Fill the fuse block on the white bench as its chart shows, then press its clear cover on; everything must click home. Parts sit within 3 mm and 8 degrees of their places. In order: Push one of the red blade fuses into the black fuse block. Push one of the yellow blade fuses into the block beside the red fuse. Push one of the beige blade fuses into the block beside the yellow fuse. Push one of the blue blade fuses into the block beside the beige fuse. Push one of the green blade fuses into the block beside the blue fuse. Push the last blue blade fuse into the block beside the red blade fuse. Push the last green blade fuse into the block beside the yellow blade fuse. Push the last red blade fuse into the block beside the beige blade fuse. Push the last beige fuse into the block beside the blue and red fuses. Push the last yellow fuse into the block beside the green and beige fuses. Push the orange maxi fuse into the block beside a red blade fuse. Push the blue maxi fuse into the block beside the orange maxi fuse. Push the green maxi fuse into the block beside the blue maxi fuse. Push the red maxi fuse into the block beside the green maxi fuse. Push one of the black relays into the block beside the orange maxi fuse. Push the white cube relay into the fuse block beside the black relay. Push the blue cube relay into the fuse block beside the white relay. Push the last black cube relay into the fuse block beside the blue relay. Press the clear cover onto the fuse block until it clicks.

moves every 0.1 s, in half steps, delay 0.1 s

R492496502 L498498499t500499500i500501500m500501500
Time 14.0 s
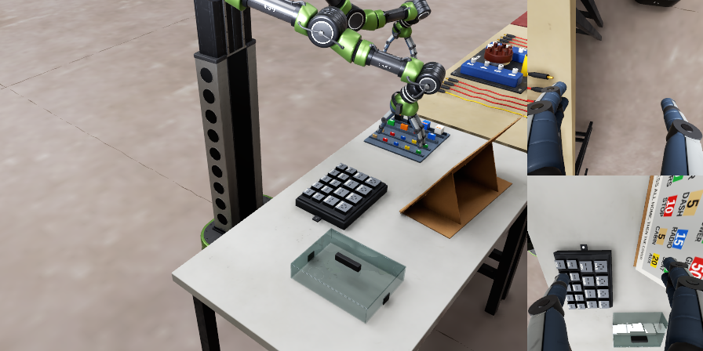C536 R599732619500600500580500440126t500425646i512574647m488574647e538646641 L642752831500600500420500560126t500575645i512426647m488426647e576691788

R494504473496504493500e486526491 L514486482499508496500t500491500i500509500m500509500
R496512429492508481500e463560480 L539466456500522490500t500488500i500512500m500512500
R493518389485512471500e442592470 L562448430498536484500t500489500i500511500m500511500
R484518370482516465500e433598466 L567440415498542482500t500489500i500511500m500511500
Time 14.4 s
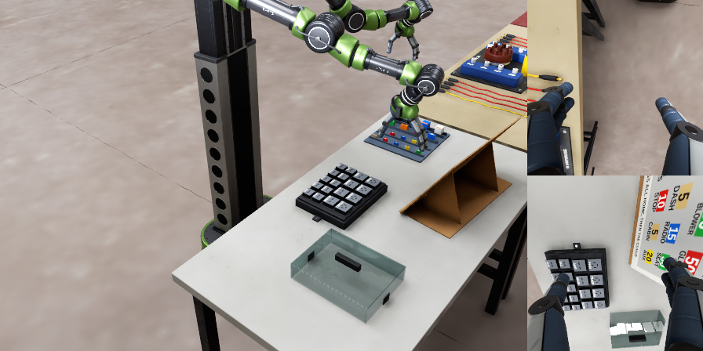C536 R599734610508600496577491437126t500425646i512574647m488574647e533655638 L648748825504600499426503568109t500564646i512438647m488438647e577691785

R473512365477516464500e426596472 L563440408498544482500t500489500i500511500m500511500
R461504367475516465500e423588477 L554446405498544484500t500489500i500511500m500511500
R448494374473516465500 L543452402499546486500t500489500i500511500m500511500
R438484381472516466500 L532458400499546486500t500489500i500511500m500511500
